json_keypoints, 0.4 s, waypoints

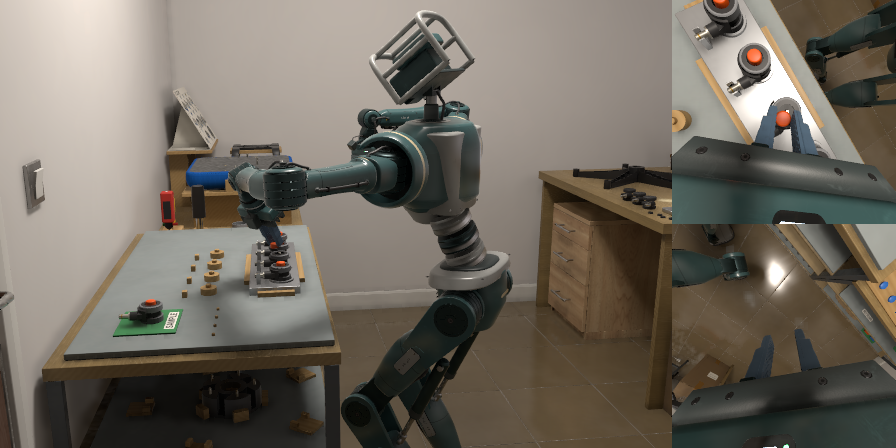R 360 -309 172, 0 0 -100, 100 1 0, 31. L 364 244 113, -7 -49 -87, -99 14 0, 21. Base. Camera -632 1692 585, 47 -85 -24, -87 -49 -2
{"right": {"points": [360.3, -308.3, 292.3, 334.5, -308.8, 172.4, 385.1, -308.4, 172.2]}, "left": {"points": [372.4, 303.1, 217.2, 344.0, 247.1, 112.9, 384.3, 241.6, 112.9]}, "base": [0.0, 0.0, 0.000]}

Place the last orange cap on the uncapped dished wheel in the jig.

{"right": {"points": [360.1, -308.0, 292.4, 334.3, -308.5, 172.5, 384.8, -308.1, 172.3]}, "left": {"points": [366.6, 293.1, 209.9, 345.9, 236.5, 105.7, 365.6, 232.9, 105.7]}, "base": [-0.1, 0.0, 0.000]}
